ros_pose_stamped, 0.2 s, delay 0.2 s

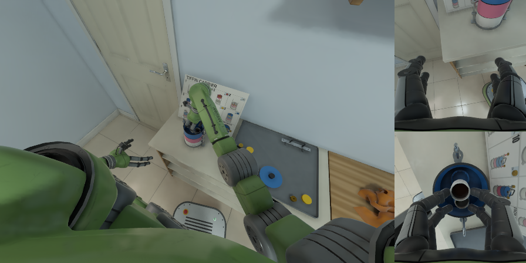R 535 126 163, 7 12 -99, 88 -47 0, 35, tips 19 -25 147, 18 26 147, -18 23 146, -18 -24 146. L 329 375 133, 69 -24 -68, -44 -89 -13, 126, tips 18 74 147, 18 -74 147, -18 -74 147, -18 74 147. Base. Camera 102 17 761, 55 12 -83, 21 -98 0
right_pose: {position: {x: 0.5350, y: 0.1256, z: 0.1627}, orientation: {x: -0.855, y: -0.514, z: -0.063, w: 0.035}}
right_gripper: {position: 0.0351}
right_thumb: {thumb_x: 0.0186, thumb_y: -0.0251, thumb_z: 0.1469}
right_index: {index_x: 0.0184, index_y: 0.0260, index_z: 0.1471}
right_middle: {middle_x: -0.0184, middle_y: 0.0232, middle_z: 0.1464}
right_ring: {ring_x: -0.0184, ring_y: -0.0240, ring_z: 0.1463}
left_pose: {position: {x: 0.3294, y: 0.3754, z: 0.1332}, orientation: {x: 0.887, y: -0.233, z: 0.397, w: 0.034}}
left_gripper: {position: 0.1261}
left_thumb: {thumb_x: 0.0184, thumb_y: 0.0740, thumb_z: 0.1466}
left_index: {index_x: 0.0184, index_y: -0.0741, index_z: 0.1465}
left_middle: {middle_x: -0.0184, middle_y: -0.0741, middle_z: 0.1465}
left_ring: {ring_x: -0.0184, ring_y: 0.0741, ring_z: 0.1465}
base: {forward: 0.0000, left: 0.0000, turn_left: 0.000}

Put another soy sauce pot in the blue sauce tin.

right_pose: {position: {x: 0.5401, y: 0.1348, z: 0.1505}, orientation: {x: -0.854, y: -0.513, z: -0.075, w: 0.042}}
right_gripper: {position: 0.0312}
right_thumb: {thumb_x: 0.0186, thumb_y: -0.0237, thumb_z: 0.1466}
right_index: {index_x: 0.0184, index_y: 0.0239, index_z: 0.1467}
right_middle: {middle_x: -0.0184, middle_y: 0.0226, middle_z: 0.1465}
right_ring: {ring_x: -0.0184, ring_y: -0.0236, ring_z: 0.1464}
left_pose: {position: {x: 0.3294, y: 0.3757, z: 0.1331}, orientation: {x: 0.887, y: -0.233, z: 0.397, w: 0.033}}
base: {forward: -0.0001, left: 0.0001, turn_left: 0.000}
